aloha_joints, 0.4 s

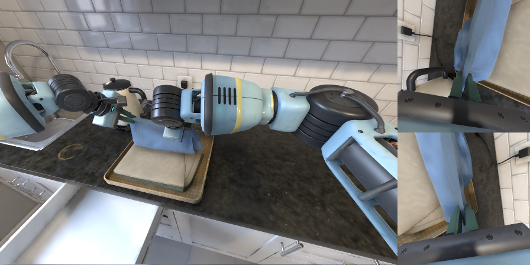R joints 110 3 -91 91 58 -88 10, 534 62 1078, 60 -1 -80, 78 -19 59, 9. L joints 118 56 -103 103 82 -50 -56, 588 256 1080, 55 -29 -79, -77 20 -61, 8. Torso joints 482. Base. Head 0 42. Camera 142 0 1411, 74 0 -67, 0 -100 0
[2.068, 0.985, -1.805, 1.794, 1.436, -0.868, -0.985, 0.07, 1.923, 0.058, -1.596, 1.584, 1.005, -1.538, 0.169, 0.08, 0.482, 0.000, 0.000, 0.000, 0.001, 0.732]

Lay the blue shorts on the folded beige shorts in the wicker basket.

[2.063, 1.067, -1.814, 1.909, 1.374, -0.862, -0.937, 0.05, 1.924, 0.042, -1.624, 1.667, 0.991, -1.569, 0.268, 0.05, 0.482, 0.000, 0.000, 0.000, 0.001, 0.731]
